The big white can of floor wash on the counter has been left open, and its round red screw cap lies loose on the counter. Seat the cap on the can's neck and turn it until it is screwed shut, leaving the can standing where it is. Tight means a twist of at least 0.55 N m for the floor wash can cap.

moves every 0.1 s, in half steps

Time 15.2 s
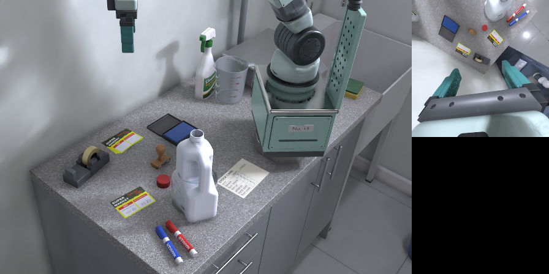C539 R460656532500600500508500400094e536596563

R500500500500500500474
R501508499500496500500
R504522499500488500500
R510546496500476500500
R516572494500462500500
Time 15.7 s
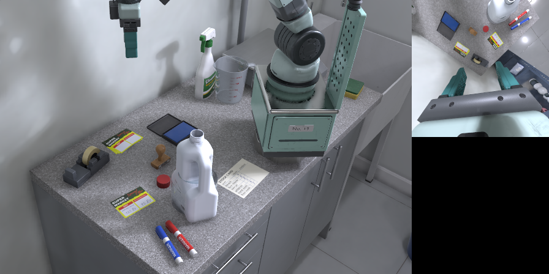C539 R462663532500600500520500402068e536596564

R520594493500452500500
R522608491500444500500
R526618490500438500500
R526618490500438500500
R525616491500440500500
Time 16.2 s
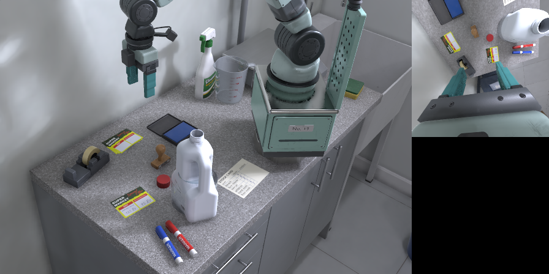C539 R468693529500600500567500426068e533597564

R525618489500438500500
R526620490499436501500
R525614489499440501500
R525616489500440500500
R525616489500438500500
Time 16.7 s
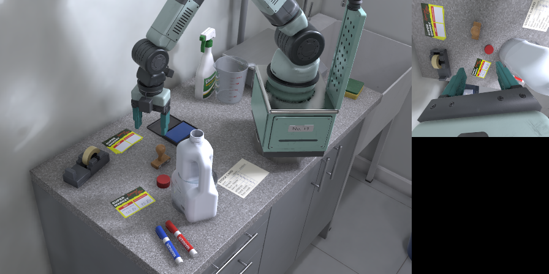C539 R474724526500600500597500474068e522606561

R523614490500438500500
R523612487500438500500
R521598487500442500500
R518580490500450500500
R512556492499464501500
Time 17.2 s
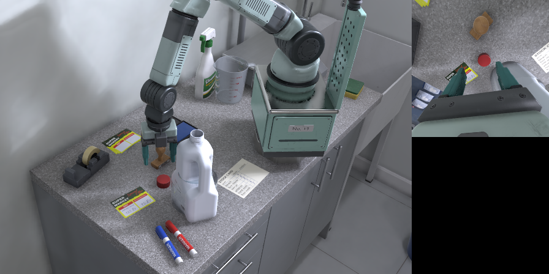C539 R480750524500600500597500525068e510621555

R509540495499476501500
R503522497500486500500
hold
R500500500
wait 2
R503508500
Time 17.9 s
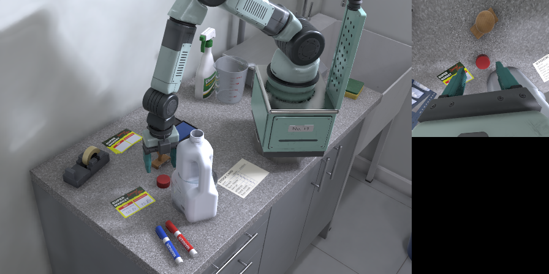C539 R481754523500600500594500534068e507624554

R507522499
R510538496
R510550496
R506550497
R503544500
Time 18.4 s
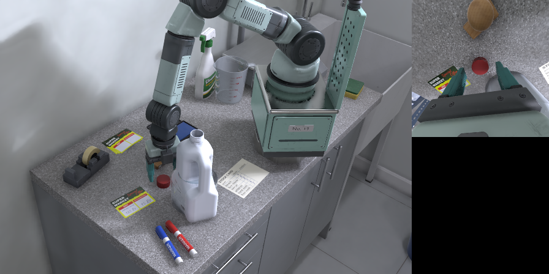C539 R483764522501600500594499534068e505631549

R500534500
R500524500
R500512500
R500504500
hold
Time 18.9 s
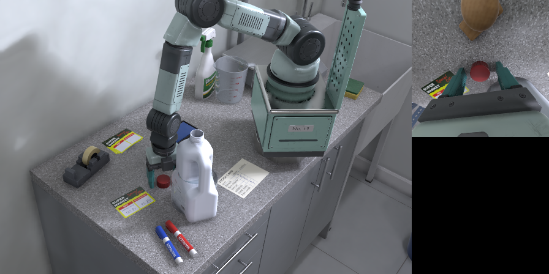C539 R483769522500600500594500534068e504635547

hold
R500500500500500500460
R500500500500500500460
R500500500500500500460
R500500500500500500460
R500500500500500500460
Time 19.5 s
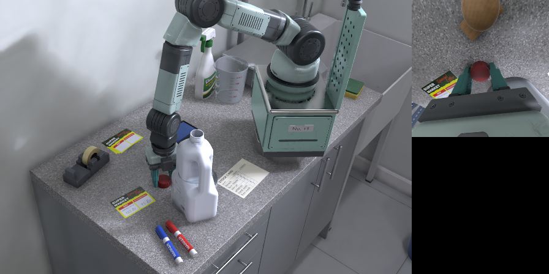C539 R483769522500600500594500534041e504635547

R500500500500500500490
R500500500500500500490
R499492501500498500490
R496476504500496500500
R491448508500482500500
R487420509500462500500
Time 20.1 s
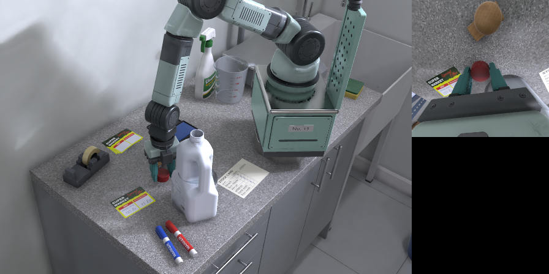C539 R481761523500600500591500542041e504631550

R485398510500442500500
R488384511500424500500
R495376507500412500500
R503376500500410500500
R515376492500408500500
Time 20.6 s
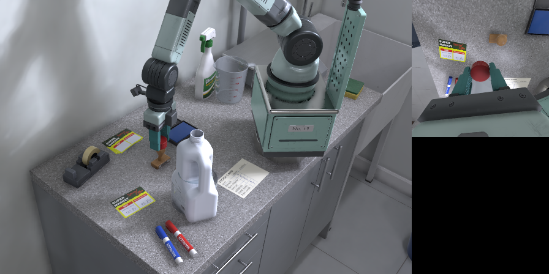C539 R480730525499600500539500592041e511614570

R526382485501408499500
R541388474501408499500
R556396464500410500500
R568406459500410500500
R572416455500410497500
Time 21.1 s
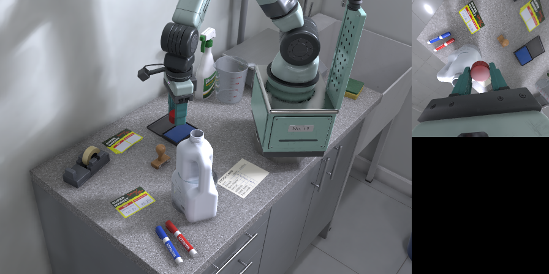C539 R494702516499600500456499590041e524602579

R569432454500412497500
R560452460501420499500
R548472470500436500500
R534490478499458499500
R519500488499478499500
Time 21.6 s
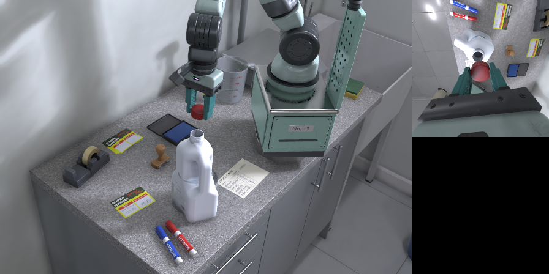C539 R507693508500600500415500552041e526600580

R506502495500492500500
hold
R500500500
hold
R499508499
R496520493
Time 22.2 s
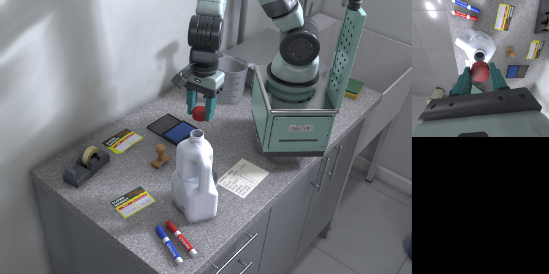C539 R507694508500600500414500550041e526600579

R494530490
R492536488
R493536493
R495534494
R497528497
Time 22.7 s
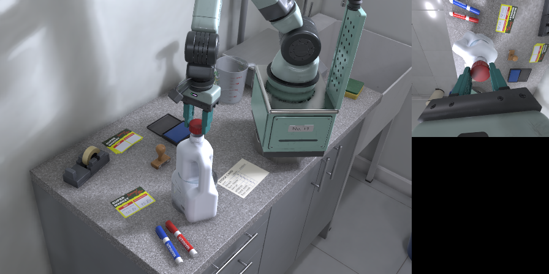C539 R505703505500600500414500550041e521604576

R501524499
R500520500
R500518500
R500518500
R500516500
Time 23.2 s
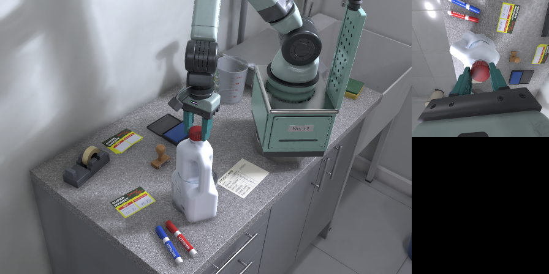C539 R505708505500600500414500550041e518607574

R500512500
R500510500
R500510500
hold
hold
